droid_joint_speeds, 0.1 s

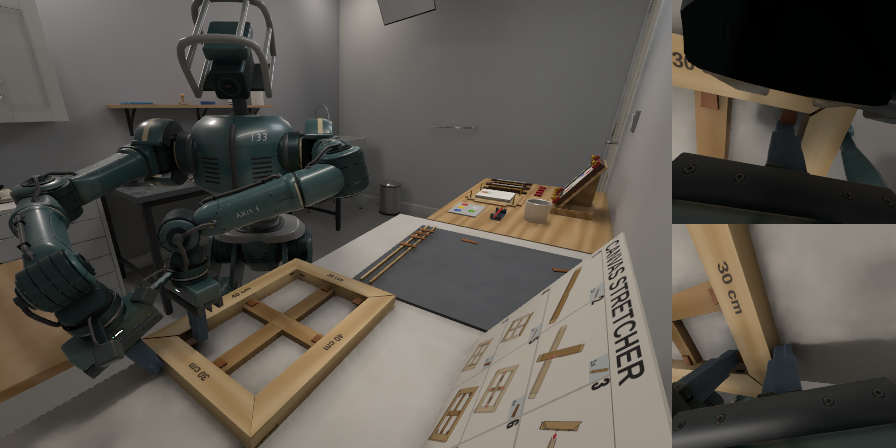R joints 81 17 -89 58 104 -87 -10, 527 -68 24, -28 24 -93, 71 -60 -36, 0. L joints 92 9 -105 84 93 -75 35, 457 -16 23, 1 0 -100, -64 -77 0, 0. Torso joints 305. Base. Camera 945 212 422, -93 5 -35, 5 100 0

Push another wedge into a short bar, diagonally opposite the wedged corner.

[0.03, 0.02, -0.05, -0.01, 0.05, 0.01, -0.04, 1.00, 0.05, 0.00, -0.02, 0.08, 0.03, -0.11, 0.07, 1.00, -0.001, 0.000, 0.000, 0.00]
